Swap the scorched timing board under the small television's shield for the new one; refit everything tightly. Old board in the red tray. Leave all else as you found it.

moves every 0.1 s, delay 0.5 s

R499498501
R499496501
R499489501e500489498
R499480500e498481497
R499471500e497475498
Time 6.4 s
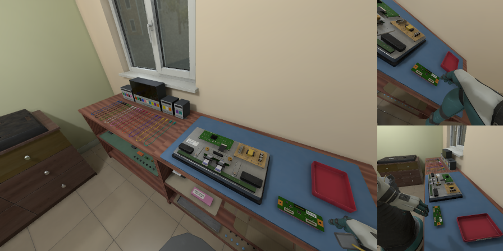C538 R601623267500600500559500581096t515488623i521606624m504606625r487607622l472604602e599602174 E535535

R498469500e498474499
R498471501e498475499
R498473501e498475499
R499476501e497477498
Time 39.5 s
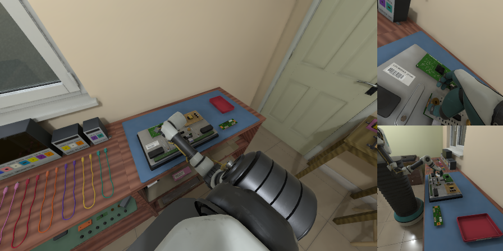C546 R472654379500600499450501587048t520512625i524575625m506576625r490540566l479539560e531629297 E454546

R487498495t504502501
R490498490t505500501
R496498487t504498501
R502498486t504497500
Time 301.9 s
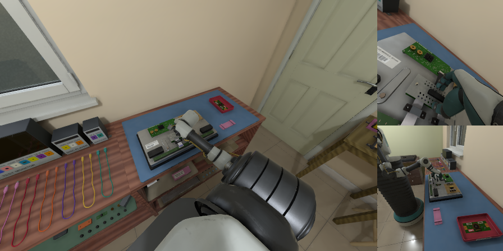C546 R487655383500600500452500588036t515521624i524572625m506572625r490541563l478540555e550623301 E454546

R447496509
R443497510
R443498509500499500500
R446499509501499500500
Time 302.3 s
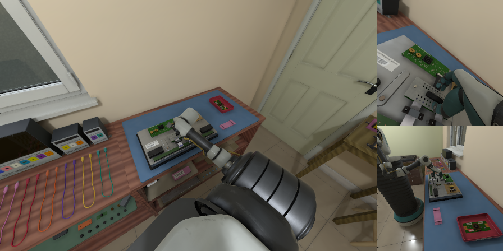C546 R486650384500600500452500588036t515521624i524572625m506572625r490541565l479539559e549622303 E454546

R451502508501499500500
R459506507
R474513504
R489518501
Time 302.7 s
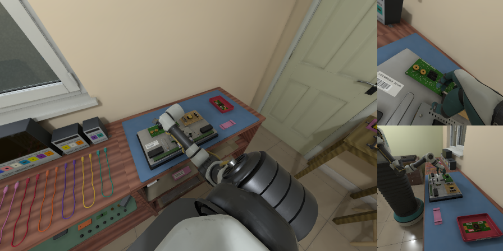C547 R467649387500600499451501587036t515521624i524572625m506572625r490541566l479539559e525625304 E454546

R498515499
hold
hold
hold
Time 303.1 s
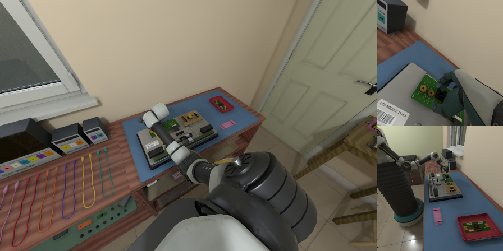C546 R449650391500600500450500587036t515521624i524572625m506572625r490541566l479539559e505620305 E454546

hold
hold
hold
R500497498
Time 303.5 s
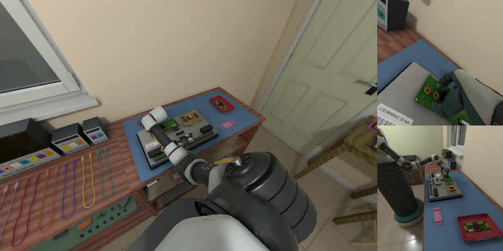C547 R447656392500600500450500587036t515521624i524572625m506572625r490541566l479539559e502620304 E454546

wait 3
R500503500
R501508501
R501510500
R501508499
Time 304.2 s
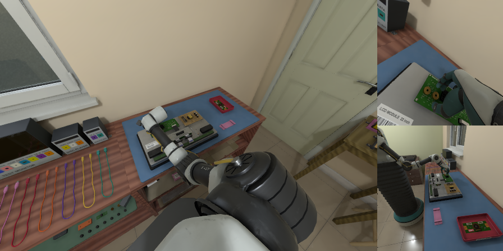C547 R447655391500600500450500587036t515521624i524572625m506572625r490541566l479539559e502620304 E454546

hold
R500500499
hold
hold
Rt500506500i500494500m500494500
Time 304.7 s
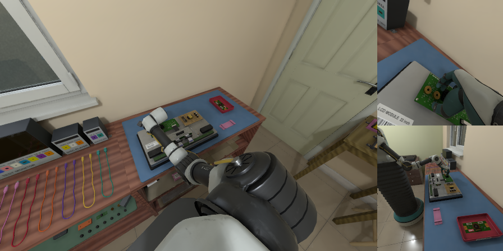C547 R447658392500600500450500587036t515521624i524572625m506572625r490541566l479539559e503620304 E454546

Rt500512500i500488500m500488500
Rt500507500i500494500m500494500
Rt501507499i499498499m500498499r500500499
Rt501511497i499496499m500496498r500500497l501501498
Rt502514496i499494499m500494498
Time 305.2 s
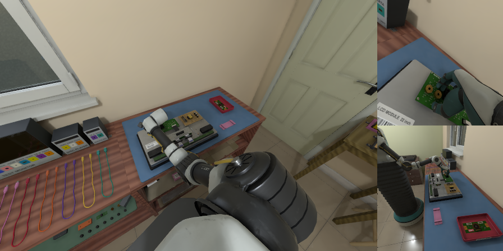C546 R447659392500600500450500587036t515521624i524572625m506572625r490541566l479539559e503620304 E454546

Rr500500497l501500497
Ri499494498r500500497l500500498
Rm500495498l500500498
Ri499494498r500500497l500500498
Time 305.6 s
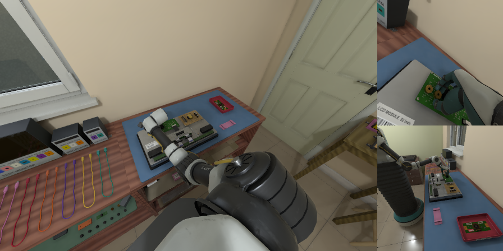C546 R447659392500600500450500587020t515529624i524564625m506564625r490541566l479539559e503620304 E454546

R500496499r500500497l501501498
R500485499
R502472499r500501497l500501498
R514468498
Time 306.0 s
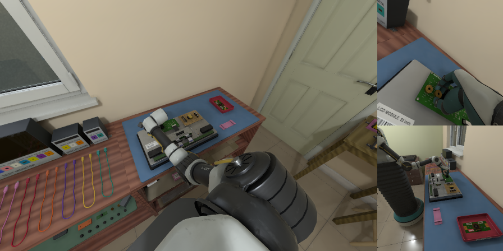C546 R447659392500600500450500587014t515533623i524563625m506562624r490541562l479539556e503620304 E454546

R531474498
R548485498r499501498l500501498
R557492499
R561497499
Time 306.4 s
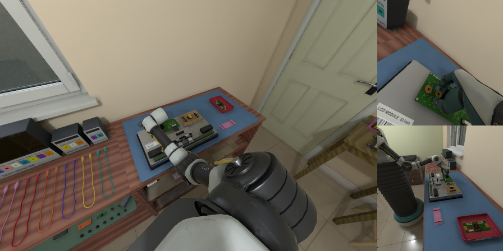C547 R447657392500600500450500587014t516533623i523563625m507562624r490541559l479540554e503620304 E454546

R562498499
R562498498
R560498497
R558498498
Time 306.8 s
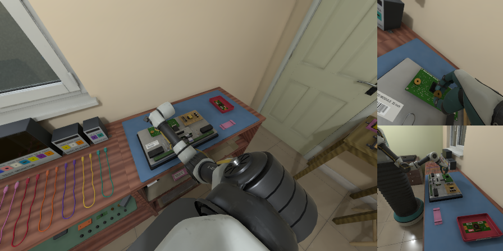C546 R460649392500600500450500587014t516533623i523563625m507562624r490542557l478541552e512622306 E454546

R553499498
R536505499
R519511498
R505511499
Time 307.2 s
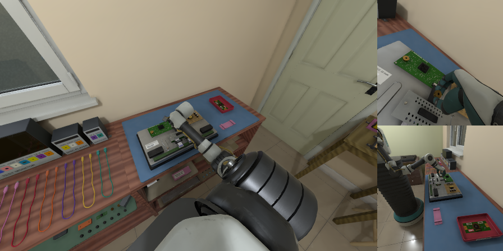C547 R484649391500600500450500587014t516533623i523563625m507562624r490542556l478542551e539622308 E454546

hold
Rt500510498r500501500
hold
hold
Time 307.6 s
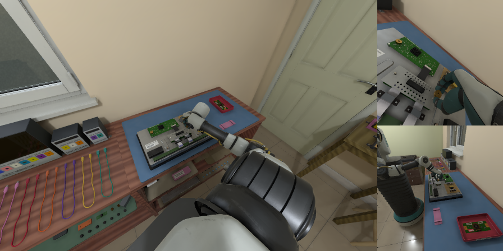C547 R501650391500600500450500587014t516533623i523563625m507562624r490542556l478542551e566609310 E454546

hold
R499500499
R499502499
R499503499
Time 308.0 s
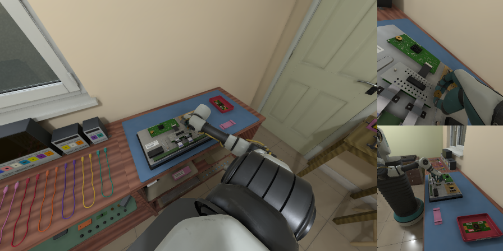C547 R502652391500600500450500587015t515533624i523563625m507562624r490542556l478542551e568609309 E454546

R499503499
R500502500
hold
hold
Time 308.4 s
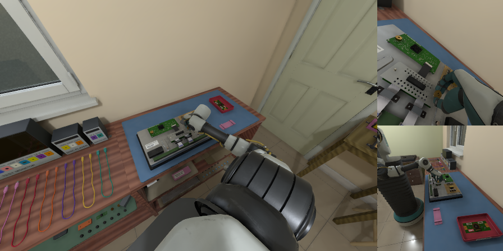C547 R502653391500600500450500587014t515533624i523563625m507562624r490543556l478542551e567609309 E454546

hold
Rt500505498i500497499m500498499
Rt500499500i500499500m500499500
Rt500498500i500502500m500502500
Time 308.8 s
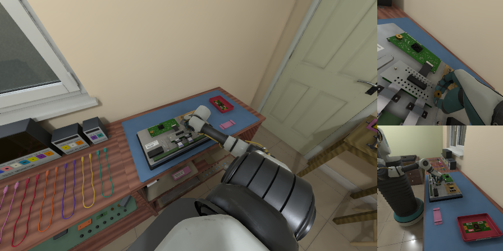C547 R502654391500600500450500587014t515533624i524563625m507562624r490543556l478542551e566610308 E454546

Rt500496500i500504500m500504500
Rt500488500i500511500m500511500r500499502l500499501
Rt500487500i500513500m500512500r500497503l501497503
Rt500490500i500508500r500498506l501498505
Rt500496500m500504501r500499504l500499503
Rr500500503l500500502
Rr500500502l500500502
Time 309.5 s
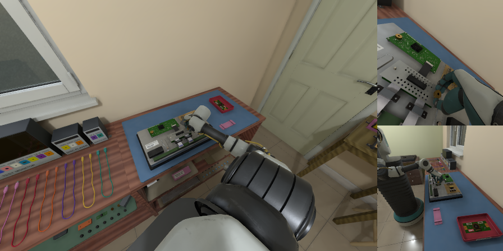C547 R502654391500600500450500587021t515530624i524566625m507565624r490543556l478542551e566610308 E454546

R498499500r500500502
R497499502r500500502
R496499504r500500502l501500502
R495499506r500500502
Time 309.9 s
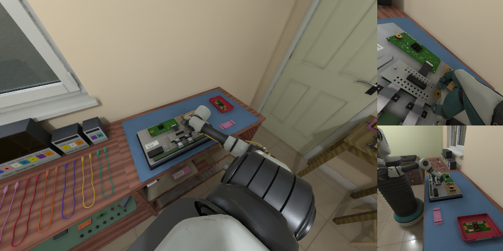C547 R502654391500600500450500587043t515518624i524576625m507576625r490540562l478539555e567610308 E454546

R492499506r500500502
R488497506l500500501
R487496506l500500501
R487497506
R490497508t502506500
